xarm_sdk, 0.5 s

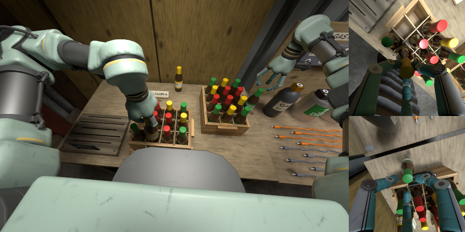R 610 -432 225, 0 0 -100, -70 71 0, 42, tips 0 -29 146, 25 14 147, -25 15 147. L 331 120 261, 12 2 -99, 97 -23 11, 20, tips 0 18 145, 18 -10 145, -13 -8 144. Base. Camera 99 4 628, 57 4 -82, 7 -100 0
right.set_servo_cartesian([610.5, -432.4, 225.0, -179.8, 0.1, -135.3])
right.set_gripper_position(253)
right.move_thumb(0.0, -29.1, 146.4)
right.move_index(25.2, 14.3, 146.7)
right.move_middle(-25.3, 14.7, 146.5)
left.set_servo_cartesian([330.6, 120.2, 261.0, 173.7, -2.5, 76.6])
left.set_gripper_position(122)
left.move_thumb(0.0, 18.2, 145.1)
left.move_index(18.4, -9.9, 145.1)
left.move_middle(-13.0, -8.4, 144.4)
base.move(0.0, 0.0, 0.0)

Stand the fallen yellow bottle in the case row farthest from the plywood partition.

right.set_servo_cartesian([610.4, -432.4, 225.1, -179.8, 0.1, -135.3])
right.move_thumb(0.0, -28.5, 146.4)
right.move_index(25.0, 14.5, 146.0)
right.move_middle(-24.6, 14.1, 146.6)
left.set_servo_cartesian([330.7, 120.6, 196.4, 173.7, -2.6, 76.6])
left.set_gripper_position(32)
left.move_thumb(2.0, -7.8, 129.1)
left.move_index(-13.7, 16.9, 112.6)
left.move_middle(2.8, 0.2, 134.9)
base.move(0.1, -0.2, 0.0)
